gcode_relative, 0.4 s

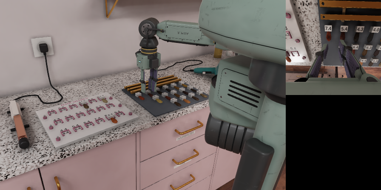R 706 -115 67, 0 1 -100, -4 -100 -1, 32. Base. Camera 0 416 476, 73 -52 -45, -58 -82 1

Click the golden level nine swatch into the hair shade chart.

G91 G1 X-11.8 Y-25.2 Z-17.2 A-0.1 B0.3 C-0.5 S31.8
